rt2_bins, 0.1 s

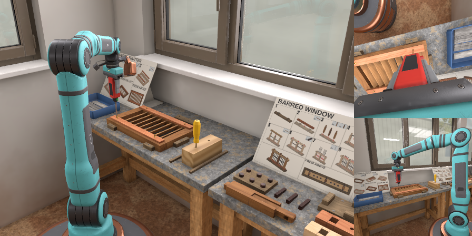R 620 68 210, -1 0 -100, 57 82 0, 42. Camera -942 -546 797, 90 17 -41, 18 -98 -1

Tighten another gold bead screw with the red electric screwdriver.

0 128 128 128 128 128 128 181
